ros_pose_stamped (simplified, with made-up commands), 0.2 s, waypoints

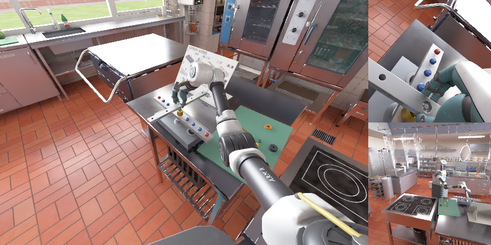R 664 -188 163, -1 2 -100, 91 42 0, 22, tips 16 28 124, 24 65 126, 5 65 125, -10 43 56, -22 42 51. Base. Head -17 44. Camera 74 -29 622, 69 -21 -69, -29 -96 0
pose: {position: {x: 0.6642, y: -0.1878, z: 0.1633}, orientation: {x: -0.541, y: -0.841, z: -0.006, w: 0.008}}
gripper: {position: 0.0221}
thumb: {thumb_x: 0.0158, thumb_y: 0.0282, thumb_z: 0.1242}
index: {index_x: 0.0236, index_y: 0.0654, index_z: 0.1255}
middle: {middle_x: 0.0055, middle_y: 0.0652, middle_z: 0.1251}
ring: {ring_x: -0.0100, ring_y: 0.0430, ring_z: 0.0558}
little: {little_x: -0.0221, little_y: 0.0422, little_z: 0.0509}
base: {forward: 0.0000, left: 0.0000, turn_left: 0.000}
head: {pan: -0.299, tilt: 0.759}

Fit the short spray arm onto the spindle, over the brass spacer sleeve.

pose: {position: {x: 0.6636, y: -0.1873, z: 0.1485}, orientation: {x: -0.540, y: -0.841, z: -0.006, w: 0.007}}
gripper: {position: 0.0076}
thumb: {thumb_x: 0.0191, thumb_y: 0.0564, thumb_z: 0.1141}
index: {index_x: 0.0217, index_y: 0.0512, index_z: 0.1212}
middle: {middle_x: 0.0051, middle_y: 0.0517, middle_z: 0.1193}
ring: {ring_x: -0.0101, ring_y: 0.0432, ring_z: 0.0557}
little: {little_x: -0.0217, little_y: 0.0423, little_z: 0.0510}
base: {forward: 0.0000, left: 0.0001, turn_left: 0.000}
head: {pan: -0.298, tilt: 0.758}
